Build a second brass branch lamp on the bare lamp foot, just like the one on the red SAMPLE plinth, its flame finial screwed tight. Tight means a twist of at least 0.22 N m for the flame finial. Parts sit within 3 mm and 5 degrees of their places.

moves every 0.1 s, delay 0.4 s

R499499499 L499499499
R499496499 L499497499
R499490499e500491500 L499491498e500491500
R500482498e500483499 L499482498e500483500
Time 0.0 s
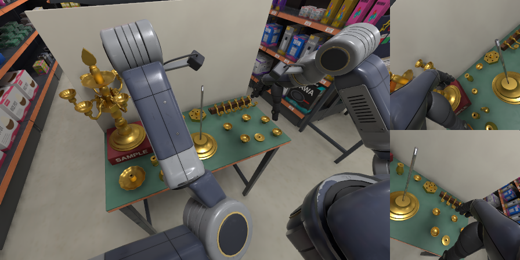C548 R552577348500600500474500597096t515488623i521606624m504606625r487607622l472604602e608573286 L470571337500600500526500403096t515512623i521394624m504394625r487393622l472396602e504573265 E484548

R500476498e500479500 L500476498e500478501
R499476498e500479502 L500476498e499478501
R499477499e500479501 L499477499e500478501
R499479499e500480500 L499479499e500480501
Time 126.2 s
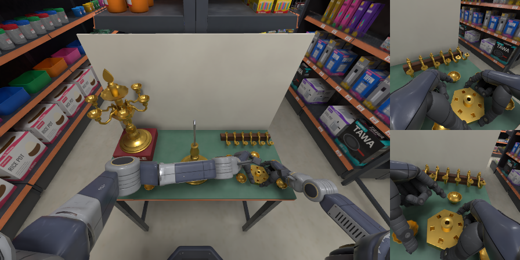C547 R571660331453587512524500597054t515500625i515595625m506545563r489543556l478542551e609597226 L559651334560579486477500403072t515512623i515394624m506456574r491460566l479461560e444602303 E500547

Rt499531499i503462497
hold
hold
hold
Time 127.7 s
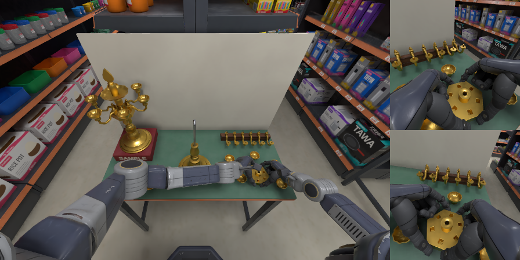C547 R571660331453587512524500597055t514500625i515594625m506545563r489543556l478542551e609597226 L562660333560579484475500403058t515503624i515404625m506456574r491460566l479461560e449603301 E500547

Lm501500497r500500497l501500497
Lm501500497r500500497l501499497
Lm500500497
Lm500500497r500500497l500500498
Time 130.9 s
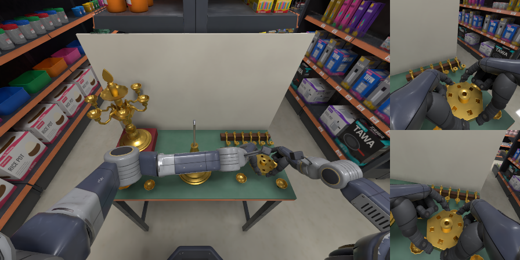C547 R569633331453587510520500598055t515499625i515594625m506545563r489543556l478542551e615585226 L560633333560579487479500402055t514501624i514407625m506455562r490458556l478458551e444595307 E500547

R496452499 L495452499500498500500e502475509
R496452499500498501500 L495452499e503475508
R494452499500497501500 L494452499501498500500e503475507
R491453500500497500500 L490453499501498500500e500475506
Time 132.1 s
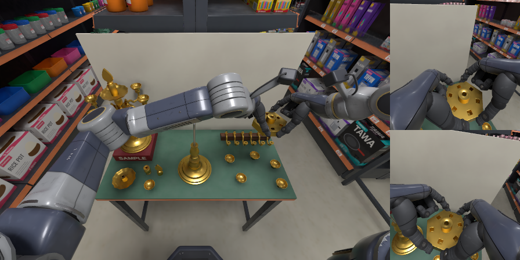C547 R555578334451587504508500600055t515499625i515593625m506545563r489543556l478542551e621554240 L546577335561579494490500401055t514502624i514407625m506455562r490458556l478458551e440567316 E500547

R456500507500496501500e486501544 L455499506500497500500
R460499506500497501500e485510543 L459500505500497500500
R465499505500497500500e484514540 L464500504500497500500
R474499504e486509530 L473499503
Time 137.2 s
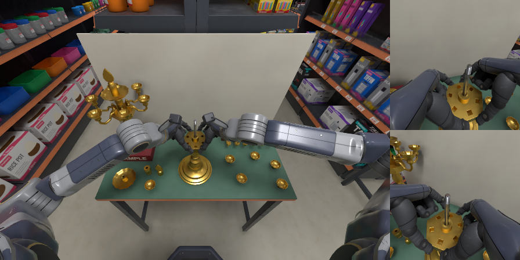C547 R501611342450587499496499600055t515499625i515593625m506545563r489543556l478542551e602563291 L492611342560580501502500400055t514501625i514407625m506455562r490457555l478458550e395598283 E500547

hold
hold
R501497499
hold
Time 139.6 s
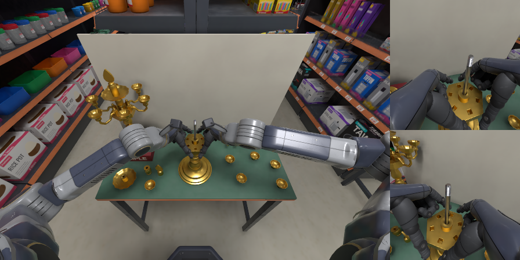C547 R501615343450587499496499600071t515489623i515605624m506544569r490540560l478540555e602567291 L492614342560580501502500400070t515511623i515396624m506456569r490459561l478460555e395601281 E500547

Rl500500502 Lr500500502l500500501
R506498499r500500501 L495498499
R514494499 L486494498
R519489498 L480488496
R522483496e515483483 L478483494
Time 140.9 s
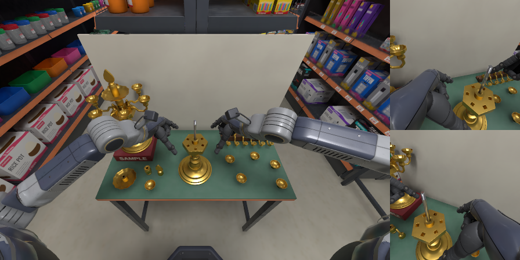C547 R514605341450587499496499600070t515489623i515605624m506543574r490540566l478540559e612557280 L478604340560580502502501400070t515511623i515395624m506456574r490460566l479461560e386596274 E500547

R508497494501497500500t500504501i500495501 L491508498500500501500t500496501i500505501
R519493488502494501500t500511501i500488501 L480518498500501502500t500489501i500512501
R529490482503491502500t500513501i500488501 L470528497500501503500t500487501i500512501
R536488477504488502500t500512500i500488500 L462535496500501505500t500488500i500512500e490507461
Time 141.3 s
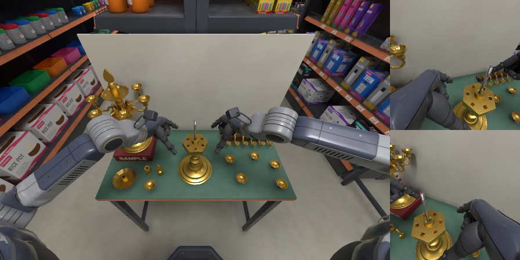C547 R515605341450587499496499600070t515489623i515605624m506543574r490540566l479539559e612556279 L478604340560580501502500400070t515511623i515395624m506456574r490460566l479461560e386595274 E500547

R541487474504487502500t500510500i500488500 L458540496500501506500t500490500i500512500e491503460
R543486472505487502500t499511500i500488500 L456542497500501506500t500488500i500511500e494502462
R540485471506487502500t500505500i500496500 L458540497500501505500t500492500l500500499e496501467
R536487472506489502500t500514499i501488499m500500498r500500498l500501499 L461537497500501505500t500499500l501500500
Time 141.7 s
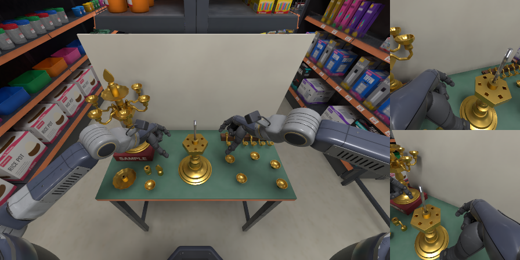C547 R524602335449586496486496599052t516501625i515593625m506543574r490540566l479539559e617555267 L468614339557582501501500400053t515500625i515408625m506456574r490460566l479461560e383598265 E500547

R528490476505491501500t500503500i500498500m500500501r500500501l500500501 L470533498500501504500t500501500
R519493481504494501500t500499500r500500501l500500501 L481530499500500503500t501490499i501512499m500500499r500500499l500500499
R510496490t500497500r500500501 L490529499500500502500t500498500i500501500m500500501r500500501l499500500
L496527499t500495500i500504500m499500500r499500500
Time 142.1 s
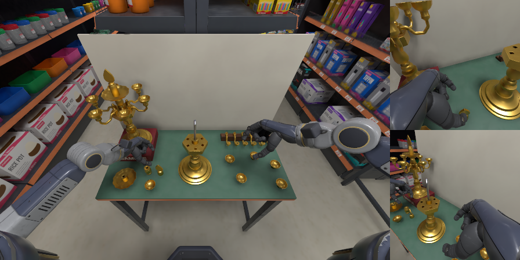C547 R542595323448585495468487594036t515511625i515581625m506543574r490540566l479539559e622562240 L449632339550586500499500400035t515488625i515420625m506456574r490460566l479461559e380600248 E500547

Rt500501500 L498516499t500503500i500494500m500500501r500500501l500500501
R500500499 L500505499i500496500l501500500
hold
hold
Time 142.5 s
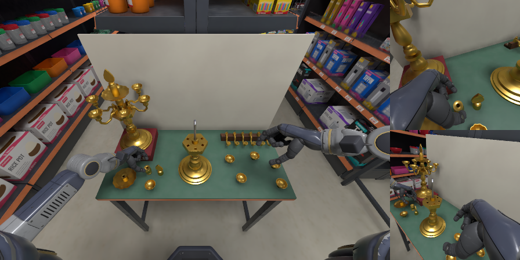C547 R549593317447585495463481591033t515513624i515579625m506543575r490540566l479539560e620571227 L441646339547588499498500400028t515484624i515425625m506456574r490460566l478461559e381602242 E500547

hold
hold
hold
hold
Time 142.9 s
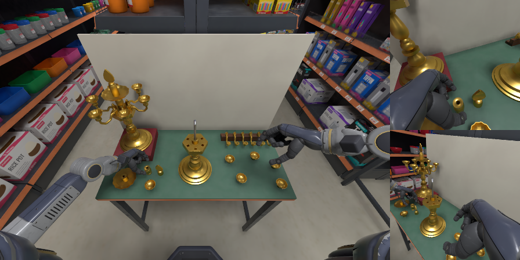C547 R549593317447585495462482591032t515514625i515579625m506543575r490540566l479539560e620571227 L441649338547588499498500400033t515486624i515420625m506456574r490460566l479461560e382603241 E500547

hold
R499500499 L499499500
hold
L500500500
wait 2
L500510500t500495500i500504500e500501502
L500521500t500494500i500505500
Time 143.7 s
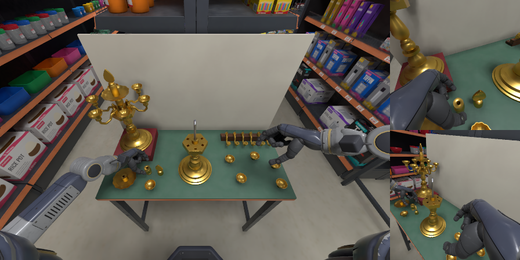C547 R549593317447585495462482591032t515514625i515579625m506543575r490540566l479539560e620571227 L441648339547588499498500400033t515486624i515420625m506456574r490460566l479461559e382603242 E500547

L500522500
L500516500t500496500i500505500
L500509499t500496500i500505500
Li500505500
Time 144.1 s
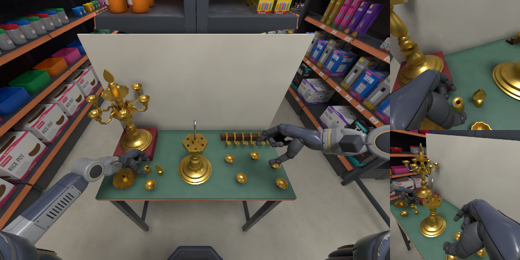C547 R549593317447585495462482591032t515514625i515579625m506543575r490540566l479539560e620571227 L441652339547588499498500400030t515484624i515422625m506456574r490460566l479461559e382603242 E500547

Lt500496500i500505500
Lt500496500i500505500
Lt500496500i500505500
Lt500496500i500505500
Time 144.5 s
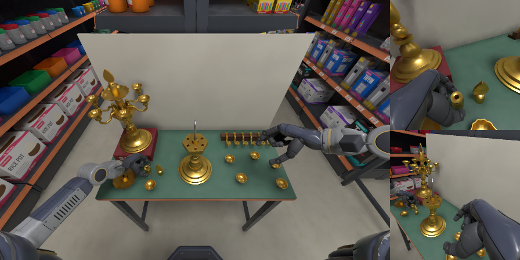C547 R549593317447585495462482591032t515514625i515579625m506543575r490540566l479539560e620571227 L441658339547588499498500400021t515479624i515428625m506456574r490460566l479461559e384605242 E500547

Lt500499500i499500500
Lt500490497i501510497m500500499r500500499l500500499
Lt501479494i503521493m500500497r500500497l500500497
Lt503471489i505529488
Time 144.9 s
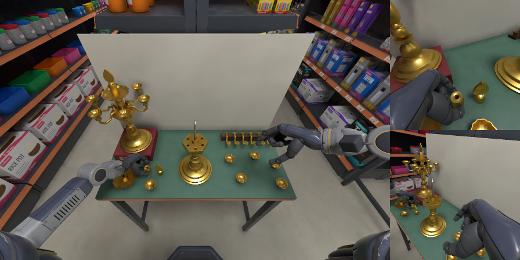C547 R549593317447585495462482591032t515514625i515579625m506543575r490540566l479539560e620571227 L441658339547588499498500400015t515475625i515433626m506456574r490460566l479461559e384606242 E500547

L500499499t503472490m500500497r500500497
Lt503471489m500500497r500500497l501499498
Lm500500497l501499498
Li505528488m500500497r500500497l501499498
Lt503472490m500500497r500500497l500500498
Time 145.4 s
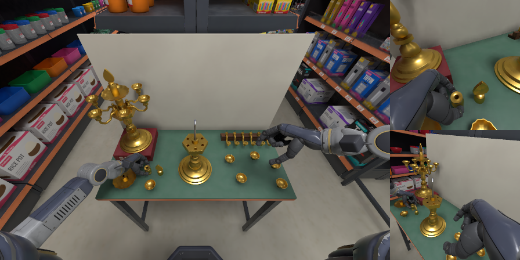C547 R549593317447585495462482591032t515514625i515579625m506543575r490540566l479539560e620571227 L441658339547588499498500400012t515473624i515435625m507456572r490460564l479461557e384606242 E500547

hold
Lm500500497r499499497l500500498
L500498499
L500489499m500500497l500499498
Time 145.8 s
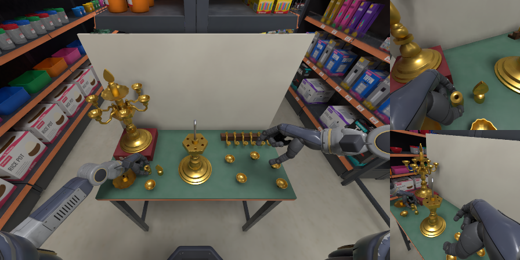C547 R549593317447585495462482591032t515514625i515579625m506543575r490540566l479539560e620571227 L441658339547588499498500400012t515472624i515435625m507456569r491460561l479460555e384606242 E500547

L500479499
L502469499500501500500m500499498r500499499l500499499
L506461500500502500500
L514454500500503500500e489483517
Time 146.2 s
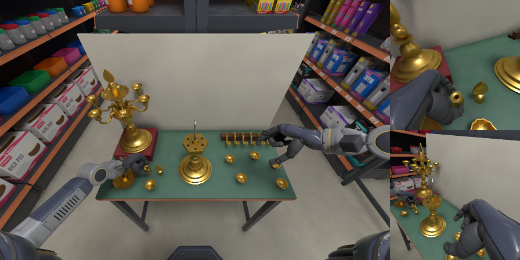C547 R549593317447585495462482591032t515514625i515579625m506543575r490540566l479539560e620571227 L442657339547588499498500400012t515472624i515435625m507456565r490459557l479460552e384606242 E500547

L522450500500505500500r500498499e488480525
L528449500500505500500e491481531
L532449500500505500500e494481536
L533449501500505500500e497479540
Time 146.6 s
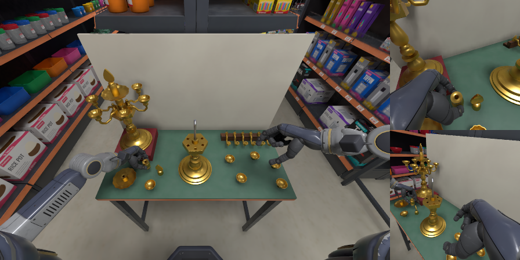C547 R549593317447585495462482591032t515514625i515579625m506543575r490540566l479539560e620571227 L443642339547588499497500400012t515472624i515435625m507455563r490458556l478458551e382602243 E500547

L533450501500505500500e500475543
L531449501500505500500e502472543
L530448502500505500500e505469543
L529448502500506499500e509467541
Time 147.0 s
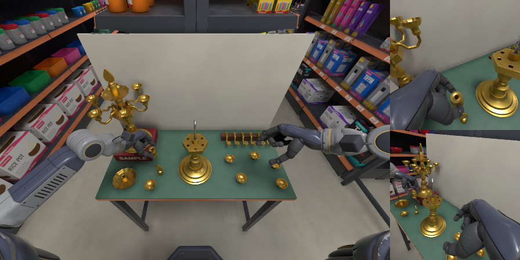C547 R549593317447585495462482591032t515514625i515579625m506543575r490540566l479539560e620571227 L456620339546589495489500401012t515472624i515435625m507455562r490457556l478458551e378594256 E500547

L528448503500506499500e511464538
L527451503500505500500
R500499499 L524455502500504500500
L519464501500503499500
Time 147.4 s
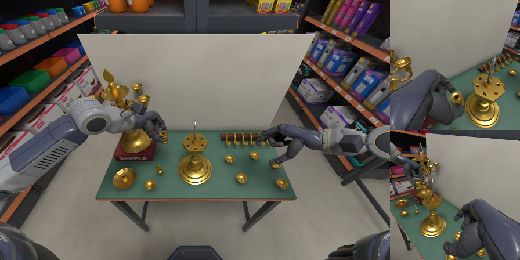C547 R549593316447585495462482591032t515514625i515579625m506543575r490540566l479539560e620571227 L470598340545589491481500402012t515472624i515435625m507455562r490457556l478458551e379581275 E500547

L513474501501502499500
L506486500
L501496499500501500500
L499499499
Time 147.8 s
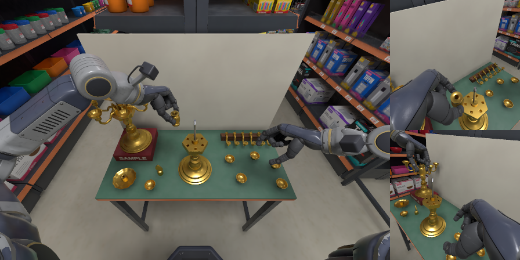C547 R549593316447585495462482591032t515514625i515579625m506543575r490540566l479539560e619571227 L481577341545589488474500403012t515472624i515435625m507455562r490457556l478458551e385566290 E500547

hold
hold
hold
L510502501e504496505
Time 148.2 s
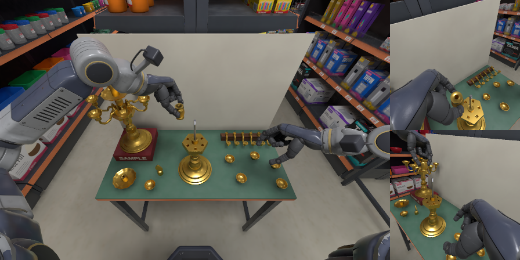C547 R549593316447585495462482591032t515514625i515579625m506543575r490540566l479539560e620571227 L484573341545589487472500404012t515472624i515435625m507455562r490457556l478458551e388562294 E500547

L521504502500500499500
L523503503
L520503502
L514503501
L508503500500500499500
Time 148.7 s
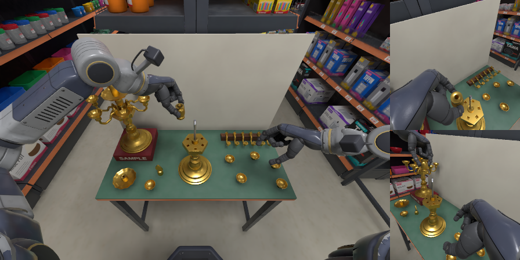C547 R549593316447585495462482591032t515514625i515579625m506543575r490540566l479539560e620571227 L486573342545588487472500404012t515472624i515435625m507455562r490457556l478458551e389562295 E500547

L503505499
L500507498
L499507499
L499507499
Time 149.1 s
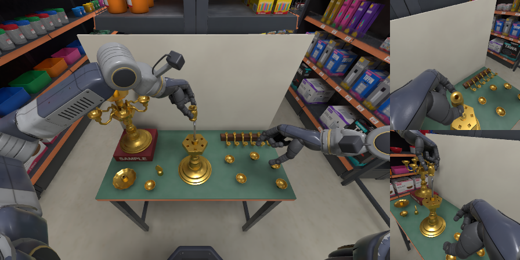C547 R549593316447585495462482591032t515514625i515579625m506543575r490540566l479539560e619571227 L494576343545588487472500404012t515472624i515435625m507455562r490457556l478458551e394561300 E500547

hold
hold
L499499499
hold
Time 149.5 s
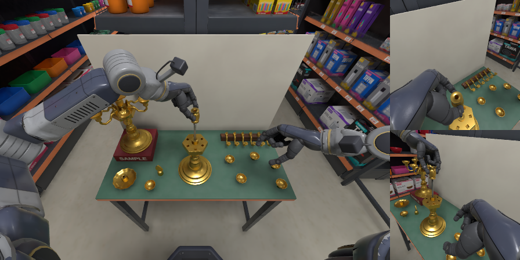C547 R549593316447585495462482591032t515514625i515579625m506543575r490540566l479539560e619572227 L496579343546588487472500404012t515472624i515435625m507455562r490457556l478458551e395563301 E500547

L499500499
L499507499e497501498
L499515499
L499524499
L499531499
L499533499
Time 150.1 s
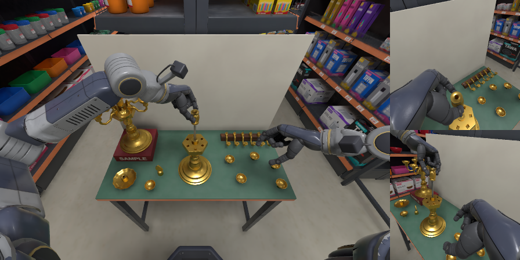C547 R549593316447585495462482591032t515514625i515579625m506543575r490540566l479539560e619572227 L496580343546588487472500404012t515472624i515435625m507455562r490457556l478458551e395564300 E500547

L499530499e499517494
L499523499e498511495
L499515499
L499507499
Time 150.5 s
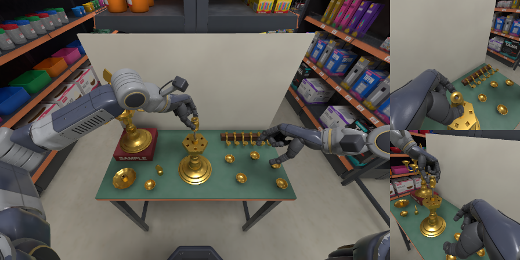C547 R549593316447585495462482591032t515514625i515579625m506543575r490540566l479539560e619571227 L496590343546588486472500404012t515473624i515435625m507455562r490457556l478458551e394569299 E500547

hold
hold
hold
hold
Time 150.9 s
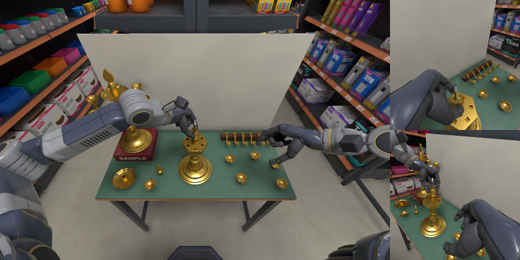C547 R549593316447585495462482591032t515514625i515579625m506543575r490540566l479539560e619571227 L496601343546588487472500404012t515473624i515435625m507455562r490457556l478458551e393576296 E500547

L499499499
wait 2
R497505508504496496500t500509500i500492500 Lt501485496i502515496
R495512519508492493500t500504500i500497500 Lt500501500i500501500
R493518530512489490500t501513498i501487498m500500498r500500498l500500498 L499500500t500501500i500499500
R492523538515486487500t500504500i500495500m500501500r500500499l501500500e499507545 L497500500t500502500i500498500
R491526542517485485500t500503500r500500501e496507547 L490498501t500503500i500496500
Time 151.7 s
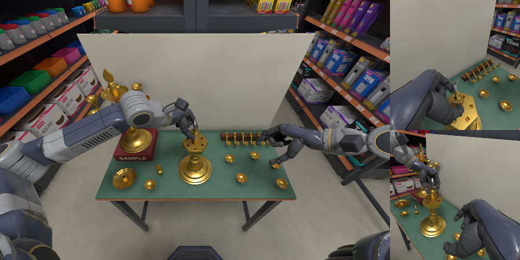C547 R549593317448585495462481590032t515514625i515579625m506543575r490540566l479539560e619571227 L495601343546588487472500404012t515473624i515435625m507455562r490457556l478458551e393576296 E500547

R490527543518484485500t499501501i499499501m500500501r500500501l500500501e492512545 L483495503t500507500i500492500m500501503r500501502l500501501
R490527543519484485500t500508498i501492498m500500499r500500499l500500499e488513544 L477493504t500512500i500489500m500501507r500504504l501503503
R491527544519484485500t501518495i502482495m500500497r500500497l500500498e487511540 L474493503t500509500i500491500m500502507r500501505l500502505
R491527543519484484500t499500500i500501500m499500500r500500501l501500500 L472493498501501499500t500504500m500501507r500501503l500501503
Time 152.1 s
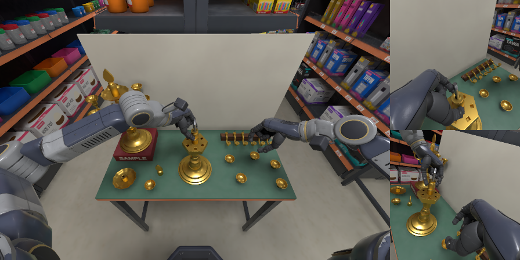C547 R547603332463593503442474577017t516524624i516568625m506544574r490540565l479539559e620575242 L494601344546588487472500404017t515476624i515433625m507455562r490457556l478458551e392576296 E500547

R491528543518484484500t500494502m500500501r500500501l500500501 L470494491502502499500m499500505r500499505l500500502
R492529543518484485500t499491503m500500502 L465494481503503498500l501500502e478509463
R492529543519484485500t500496501i499504501 L460494473504504497500m500499502e476514451
R492528541519484485500 L455493466505505497500r500500502e479518441
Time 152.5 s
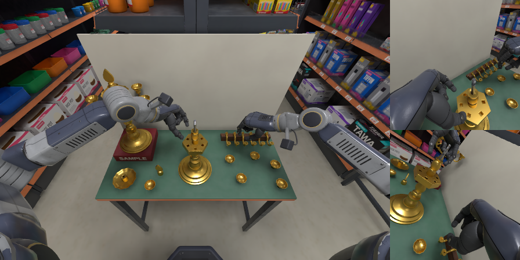C547 R544615352482596522419473552001t516535622i517557622m506544572r490540564l479539558e616579261 L485599345546588487472500404031t515486624i515422625m507457569r490459560l478461555e387576291 E500547

R493527539517485486500 L451493463505506497500m500500501l500500502e485520435
R496526532515488488500 L451493464505506497500r500501501e493521436
R497526523512491491500 L455493466505506497500r500501501l500500502e501520443
R499527512508494494500 L465495472504505498500e505516456
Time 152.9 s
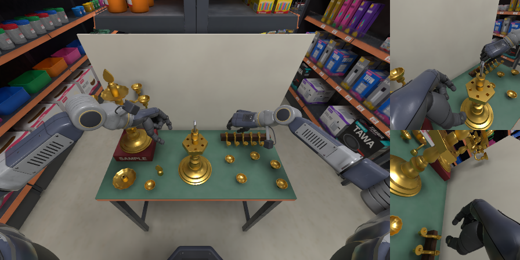C547 R541628373496589544404484523014t515526625i515568625m506544574r490540566l479539560e607585277 L468596337549587489468507406032t515486624i515421625m506456574r490459564l479461557e378580274 E500547

R501526504504497497500 L475496479503504499500e506510471
R501516501 L487498488
R501505500
R500500499500500500500
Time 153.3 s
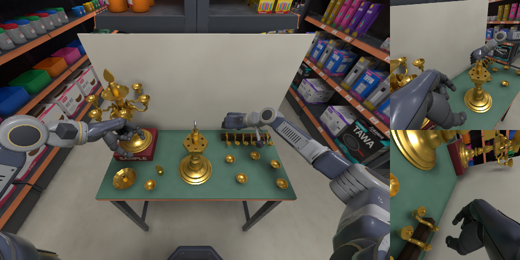C547 R539640386501580561400498504015t515526624i515568625m506544574r490540566l478539560e597591286 L448593323552585493461516409032t515486624i515421625m506457574r490460566l479461559e374589246 E500547

hold
L500499499
hold
R501499499
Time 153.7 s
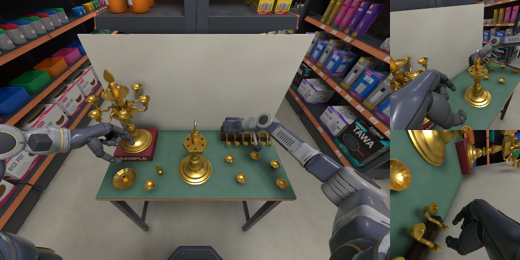C547 R539646387501578562400499502015t515526624i515568625m506544574r490540566l478539560e594595287 L443593319552585493459518411032t515486624i515421625m506457574r490460566l479461559e376592237 E500547

R501499499
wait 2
R499507498t500507500i500495500
R499516498500499499500
R499517499i500495500
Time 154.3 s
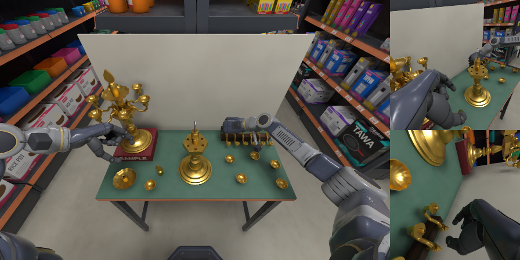C547 R540646387501578562400499502015t515526624i515568625m506544574r490540566l478539560e594595287 L443593319552585493459518411032t515486624i515421625m506457574r490460566l479461559e376592238 E500547

R500513499500500500500t500505500i501494500
R500507499t500504500i501495500
R500501499t500505500i501494500
Rt500501500i500497500
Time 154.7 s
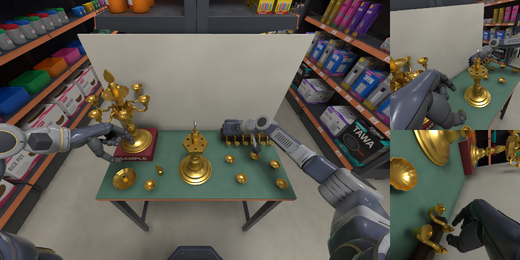C547 R539651387501578562400500501007t515532625i515564626m506544574r490540566l478539560e592596287 L443593319552585493459518411032t515486624i515421625m506457574r490460566l479461559e376592238 E500547

Rt501512496i501488496m500500499r500500499l500500499
Rt503524490i504478490m500500497r500500497l501500497
Rt504532485i506471485
Rm500500497r500500497l501501497
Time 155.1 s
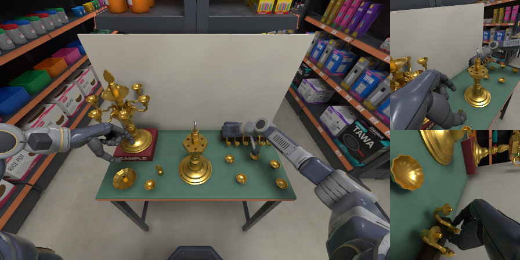C547 R539653387501578562400500502002t515534625i516559626m506544574r490540566l478539560e591598286 L443593319552585493459518411032t515486624i515421625m506457574r490460566l479461559e376592238 E500547

Ri505471485m500500497r500500497l501501497
R500498498m500500497
R500489498m500500497r500500497l500500498
R500479497i505470485m500500497r500500497l500500498e509488503
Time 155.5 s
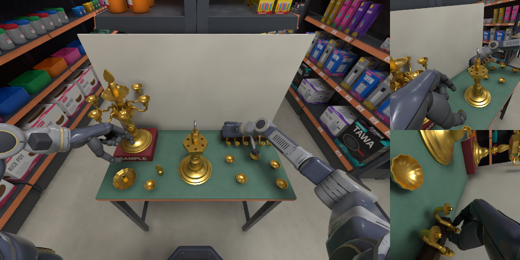C547 R539653387501578562400500502000t515536624i516558625m506544572r490540563l479539557e591598286 L443593319552585493459518411032t515486624i515421625m506457574r490460566l479461559e376592238 E500547

R499470495500500500500e513483502
R498468491m500500497r500501498l500501498e513484500
R493469482499499500500e514486496
R488469473498497500500i505470484m500500497r500501498e516486492
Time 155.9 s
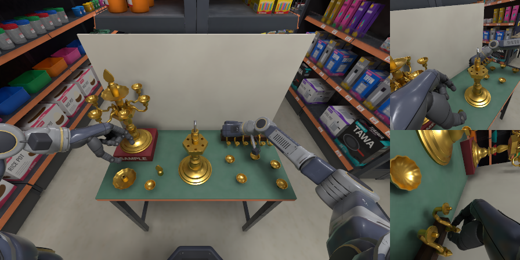C547 R539651386501579562400500502000t515536624i517558626m506544568r490540560l479540554e591598286 L443593319552585493459518411032t515486624i515421625m506457574r490460566l479461559e376592237 E500547

R484467463498497500500e519484489
R481466455498496500500m500501498r499501499l500501499e520482487
R479465453498496500500e517481489
R478464453498496500500e514479492
